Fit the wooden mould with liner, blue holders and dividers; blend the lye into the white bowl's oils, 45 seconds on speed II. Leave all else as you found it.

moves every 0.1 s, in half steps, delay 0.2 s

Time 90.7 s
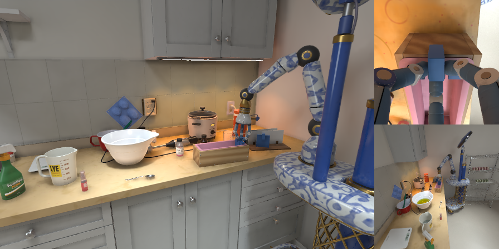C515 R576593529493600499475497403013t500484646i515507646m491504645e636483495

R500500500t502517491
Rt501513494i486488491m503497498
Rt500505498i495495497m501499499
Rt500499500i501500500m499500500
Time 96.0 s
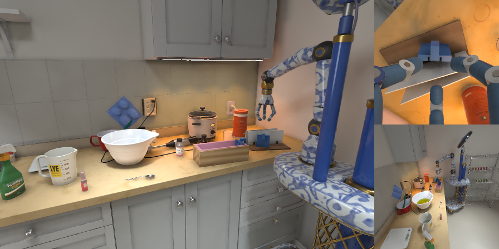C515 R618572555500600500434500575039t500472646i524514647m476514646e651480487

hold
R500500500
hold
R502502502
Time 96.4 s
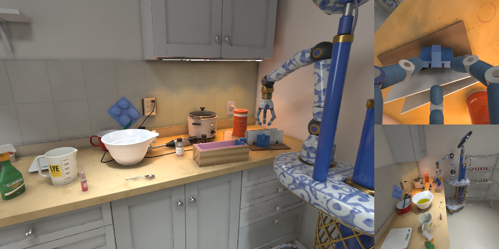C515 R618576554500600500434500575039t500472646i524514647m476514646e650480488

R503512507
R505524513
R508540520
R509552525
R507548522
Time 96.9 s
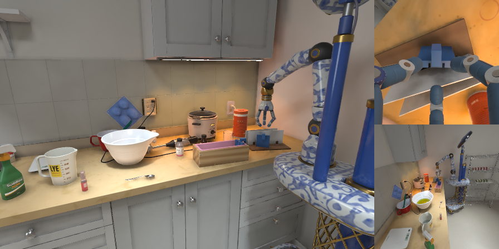C515 R619582557500600500434500575039t500472646i524514647m476514646e649480492

R507538516
R505530507
R502526502
R500524500
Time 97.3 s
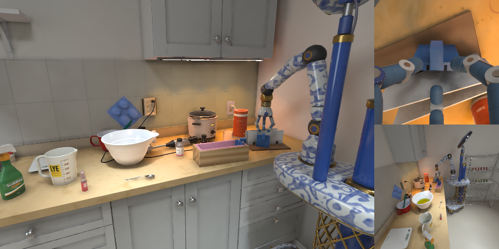C515 R620591561500600500434500575039t500472646i524514647m476514646e646482499

R500520500
R500512500
hold
hold
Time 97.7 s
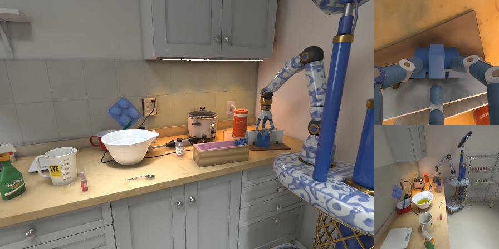C515 R620595561500600500434500575039t500472646i524514647m476514646e645483501

hold
Rt500505500i495497500m504498500
hold
Rt500505500m504498500
Rt500505500i495497500m504498500
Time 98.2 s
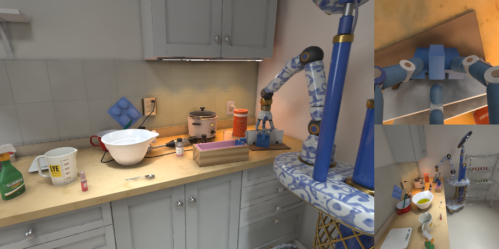C515 R620595561500600500434500575033t500476646i521512647m478513647e645483501

Rt500505500i495497500m504498500
Rt500505500i495497500m504498500
Rt500505500i495497500m504497500
Rt500501500i499500500m504497500
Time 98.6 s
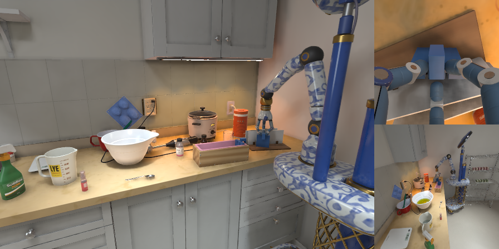C515 R620595561500600500434500575023t500481647i516509647m483510647e645483501

Rt500499500m504497500
Rm504498500
Rm505498500
Rm505498500
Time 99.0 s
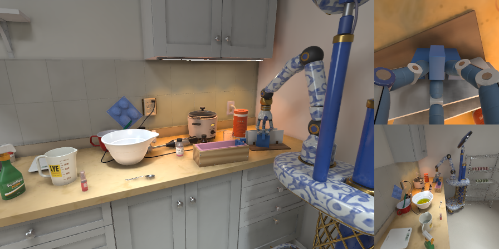C515 R620595561500600500434500575019t500481647i516510647m487507647e645483501

Rm505497500
Rm505497500
Rt500502499i497498499m502499499
Rt500507497i491495495m506496495
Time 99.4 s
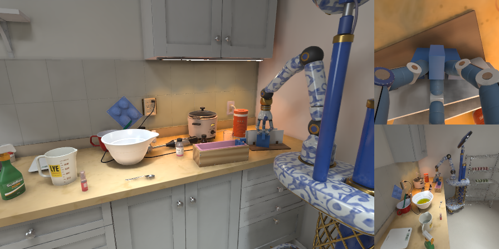C515 R620595561500600500434500575016t500481647i516510647m492505647e645483501

Rt500509496i489493494m508495493
Rt500509496i488493493m510494493
Rt500510496i487492493m512493493
Rt500511495i487491492m512493492
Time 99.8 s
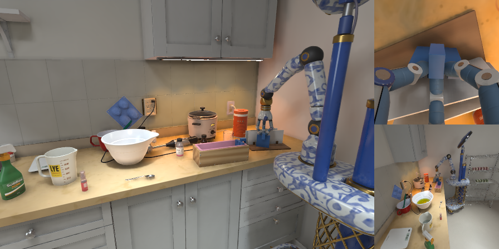C515 R620595561500600500434500575012t500483646i514509646m493504645e645483501

Ri486491492
Rt500511495i486490492m513493492
hold
Rt500512494m513493491
Ri485490491m514493491
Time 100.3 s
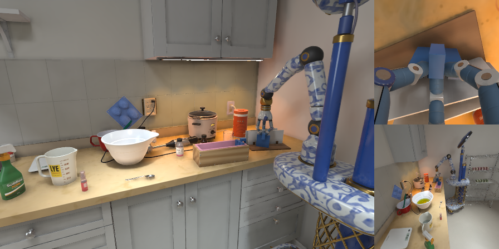C515 R620595561500600500434500575011t500483646i513509646m494504645e645483501

Rt500513494
Ri484489491m514492491
Ri484489490m514492490
Ri483488490m515492490
Rt500514494
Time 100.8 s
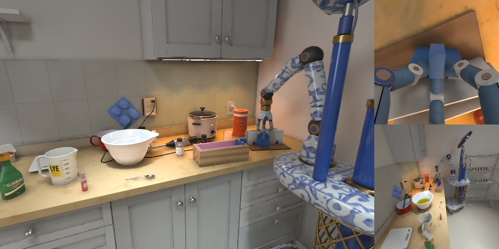C515 R620595561500600500434500575010t500483646i513509646m494504645e645483501

R500492500t500514493i483488489m515491489
R500482500i482488489m516491489
R500474500t500515492i482487488
R500470500
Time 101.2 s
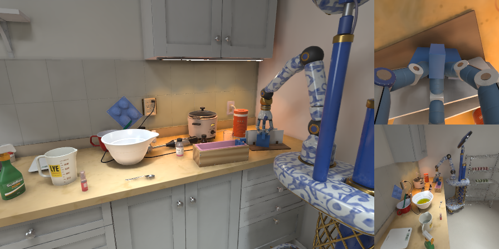C515 R620593561500600500434500575010t500483646i513509646m494504645e646483500

R500468500
R500472500
R500480500
hold
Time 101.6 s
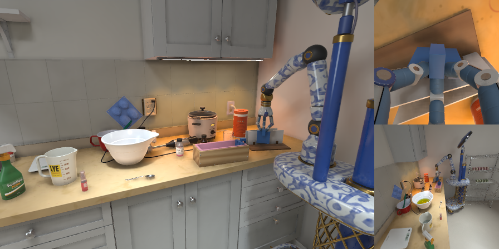C515 R620587561500600500434500575010t500484646i513509646m494504645e647482497

hold
hold
R500480500
R500458500
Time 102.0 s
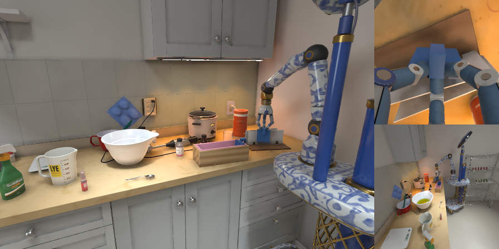C515 R620586561500600500434500575010t500484646i513509646m494504645e647481497

R500432498
R500414498500502500500
R493408494
R482414490502504502500
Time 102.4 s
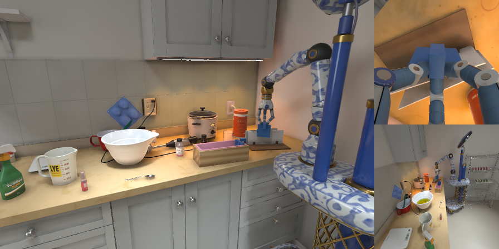C515 R620573561500600500434500575010t500484646i513509646m494504645e650480491

R455438479505512507500
R430464465508518512500
R413482457509522514500
R406488454509524516500
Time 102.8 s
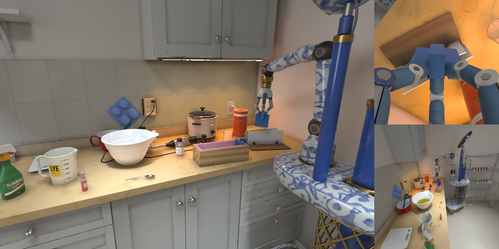C515 R611559556495600504441494580010t500484646i513509646m494504645e652479484

R404490455507524516500
R404492455507524514500
R402496455504524511500i482486488m515492490
R404498455500524510500
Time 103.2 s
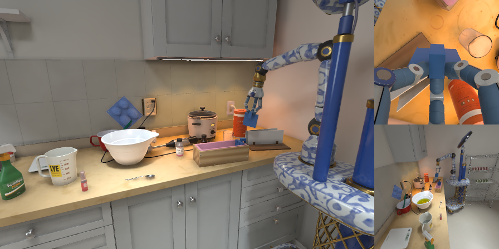C515 R590557547487598512457483589010t500484646i513509646m494504645e652479480

R403502457497524505500
R402506455493524503500
R402508455489524502500
R401506457487524501500
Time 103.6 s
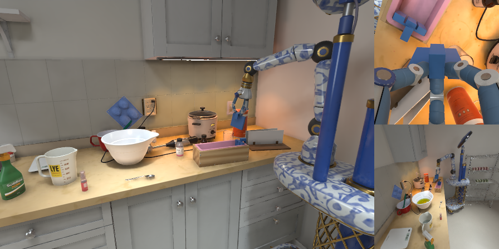C515 R569557537485598512475484595010t500484646i513509646m494504645e645480486

R403508457488524499500
R403510457490524500500
R407512458490524498500
R414514462492522498500
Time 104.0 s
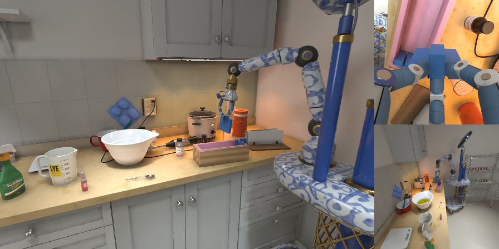C515 R547559527488599506492493599010t500484646i513509646m494504645e630485496

R427516469494518499500
R439516472495516497500
R444518475495514497500
R444520475495514497500
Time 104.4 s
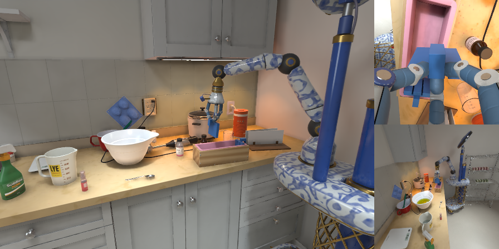C515 R531563520492600502507498600010t500484646i513509646m494504645e615493500

R444522475497514495500
R446524475497514495500
R455520479497512495500
R467514484499508498500
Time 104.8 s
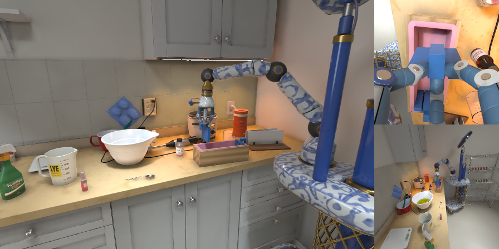C515 R519568515496600500518501598010t500484646i513509646m494504645e601502501

R483508492500504500500
R497502497500502500500
Rt499515492i482486487m514493491
hold
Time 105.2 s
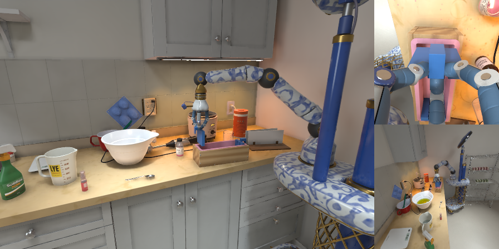C515 R514570512498600499522501598010t500484646i513509646m494504645e596507500

R500500500
R502508498500498502500
R505516497502498502500
R505516497
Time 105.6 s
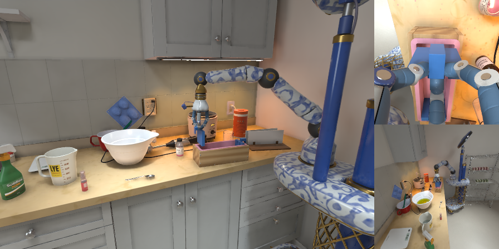C515 R515571512498600499521502598010t500484646i513509646m494504645e596507500

R503516497
R502520498
R500524500
R500530500
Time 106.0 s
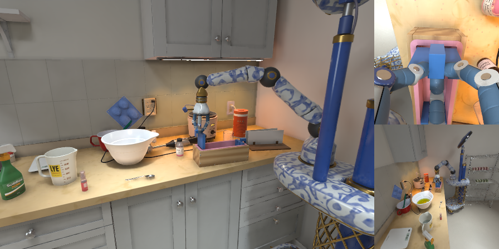C515 R515575512497600500521501598010t500484646i513509646m494504645e597506500

R498534500
R498536500
R498536500
R500532500
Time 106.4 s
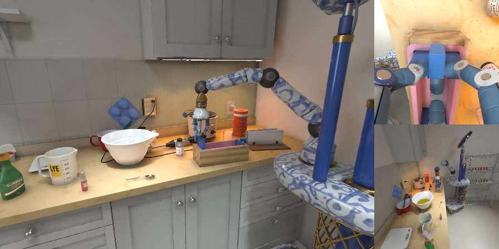C515 R515583512497600500521501598010t500484646i513509646m494504645e596507501

R500526500
R500522498t499516491
R498520498
R498518500
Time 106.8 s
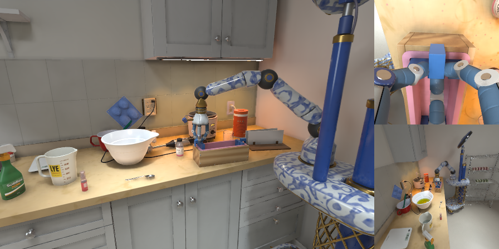C515 R515589512497600500521501598010t500484646i513509646m494504645e595508501

R500516500
R500510500
hold
hold
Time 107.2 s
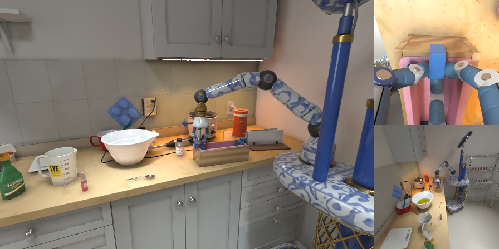C515 R514593511497600500521501598010t500484645i513509646m494504645e594509501

hold
hold
R500500500t499508496i490492494m507496496
Rt500500499i499500500m501500500
Rt500499500i501500500m499500500
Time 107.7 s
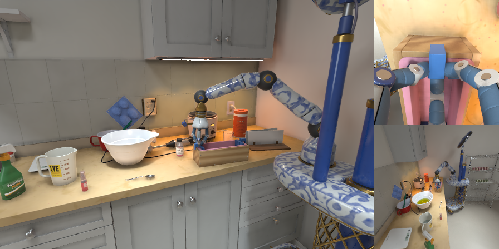C515 R514593512497600500521501598010t500484645i513509646m494504645e594510501

Rt500499500i501501500m499501500
Rt500499500i502500499m498501499
Rt500498499i502501499m498501499
Rt500491500i507503500m489506500
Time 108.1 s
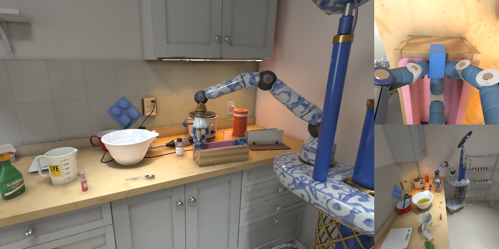C515 R514593511497600500521501598015t500481646i515511647m492505646e594510501

Rt500490500i506502500m488507501
Rt500494501m489506501
Rt500500501i502500500
Rt500503501m497501501
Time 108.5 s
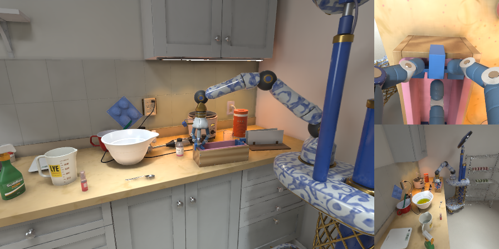C515 R514593511497600500521501598033t500472646i521512646m482511646e594510501

hold
Rt500501500
hold
hold
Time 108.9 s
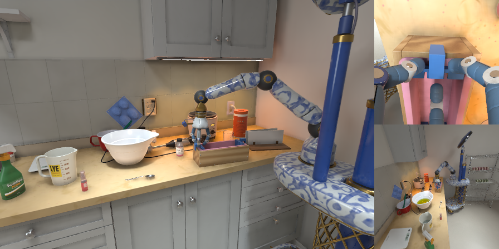C515 R514593511497600500521501598033t500475647i521512646m479512647e594510501

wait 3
R502480500t500505500i497498501m505497500
R502462500
R503448503500498502500t500505500i496498500
R506442508502496502500t500502499i497498498m504498498
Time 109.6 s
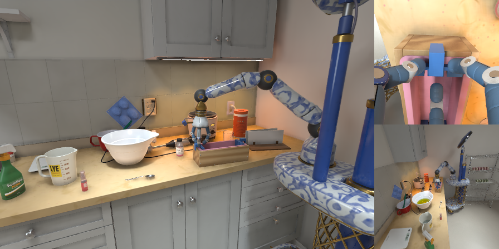C515 R515589512497600500521501598028t500479647i520511647m481511647e595508501

R519440525506492508500t500507497i491495496m509495496
R531442542511486513500t500501500i499499500m501500500
R542440557514482518500m498501501
R548442567516478520500t500497502
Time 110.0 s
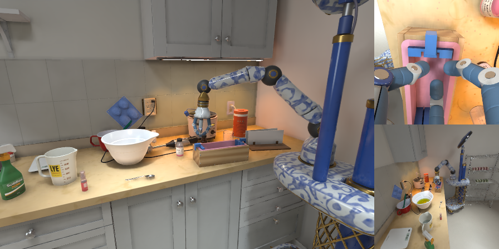C515 R518577517491599504515498599015t500484645i514508645m488507645e603501501

R553444574518476521500
R554448576518476519500
R557454575519476515500
R557462575520476511500
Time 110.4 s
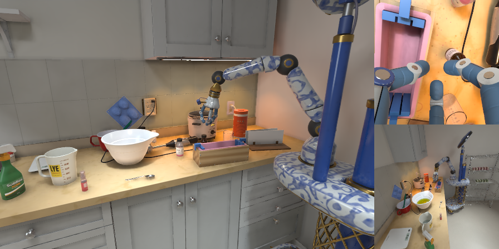C515 R529564533474596514499486599021t500481647i516509646m484509646e621489500

R560472577521474505500
R564480576522474501500
R568488579525474500500
R570496578526474496500
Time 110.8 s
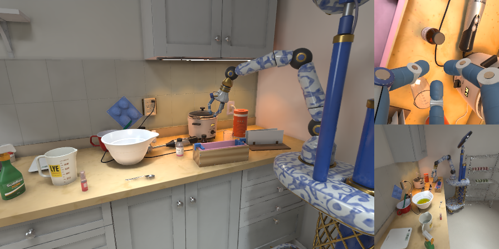C515 R542558549466591523481470593022t500481647i516509646m484509646e633484498

R573500574523474491500
R578500571521474488500
R582498564518474486500
R585500559516474483500
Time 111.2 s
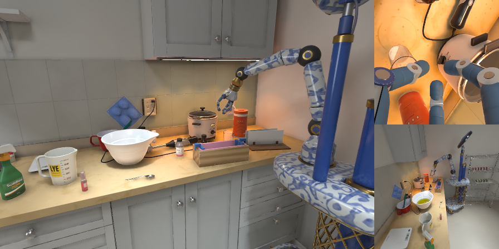C515 R558557566465588531462456581022t500481647i516509646m484509646e641482496

R586500553513474480500
R590500547509474478500
R593502542506474475500
R593506534504474474500
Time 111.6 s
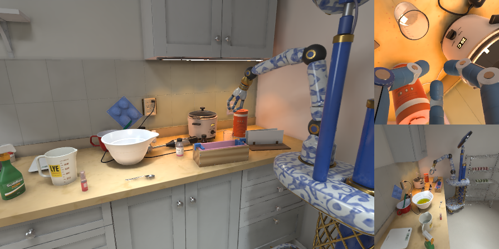C515 R577557577471590533441456567022t500481647i516509646m484509646e645481495

R590512527500474475500
R585516522495474478500
R583522515488474479500
R578528508486476480500
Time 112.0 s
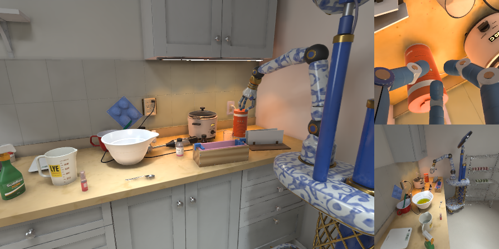C515 R597560583480594528422467554022t500481647i516509646m484509646e648481497

R575532503482478479500
R574534501480478481500
R572538500479478483500
R568542497479478483500
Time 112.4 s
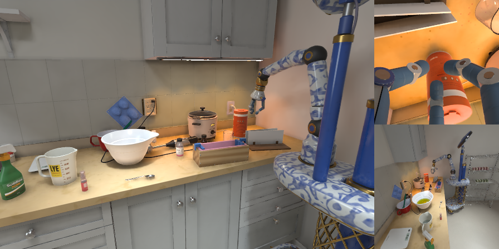C515 R614567584490599513410485542022t500481647i516509646m484509646e649483503

R552550498485484486500
R533556499490490490500
R518552500
R506540499498498498500
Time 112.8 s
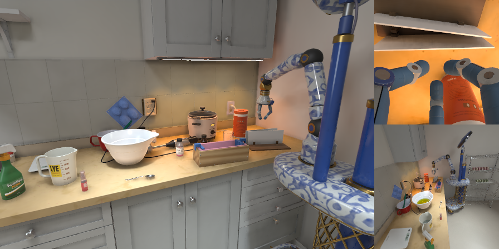C515 R625577583499600501405499531022t500481647i516509646m484509646e650486511

R500522498
hold
hold
hold
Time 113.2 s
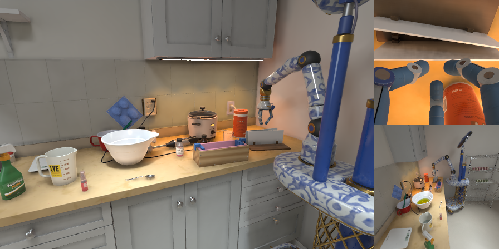C515 R626583583500600500405500530022t500481647i516509646m484509646e650487513

R500516500500502500500
R500534500e505508515
R498540500
R498538500
R498534500
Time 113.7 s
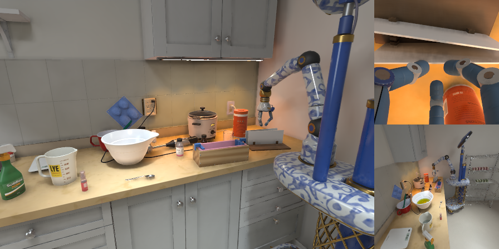C515 R626588583500600500405500531022t500481647i516509646m484509646e650488515

R500528500
R500524500
R500522500
hold
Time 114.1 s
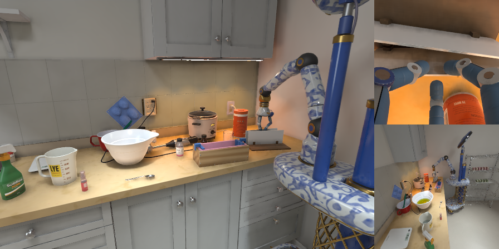C515 R626595583500600500405500531022t500481647i516509646m484509646e650489518

R500502500
hold
R500500500
Rt500503500i498499500m502499500
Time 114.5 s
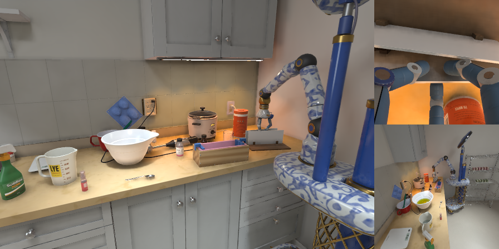C515 R626597583500600500405500531022t500481647i516509646m484509646e650490519

Rt500505500i496498500m504498500
Rt500505500
Rt500505500i496498500m504498500
Rt500505500i496498500m504498500
Rt500505500i496498500m504498500
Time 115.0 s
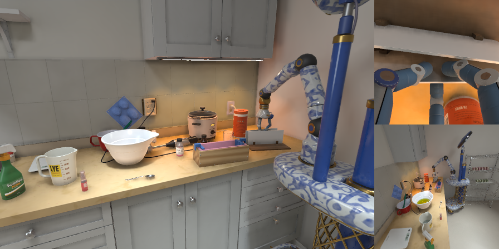C515 R626597583500600500405500531013t500486647i513507646m487508646e650490519

Rt500505500i496498500m504497500
Rt500506500i496498500m504497500
Rt500500499i496498500m500500499
Ri495497500
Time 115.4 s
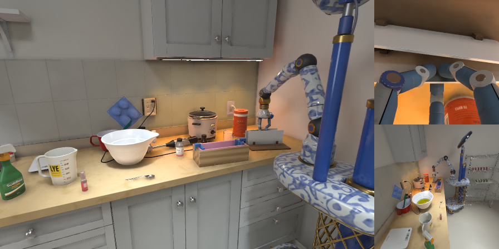C515 R626597583500600500405500531005t500491648i509505647m490506647e650490519

Rt500501499i496498500m502498499
Rt500511495i490494493m513492493
Rt500519491i481489485m522487486
Rt500523486i475486478m528484479
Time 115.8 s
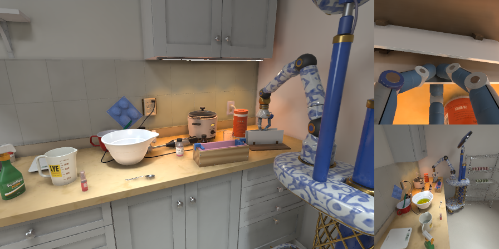C515 R626597583500600500405500531002t500492647i507503647m490506647e650490519

hold
Ri476486480
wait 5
R500490500
R500480500
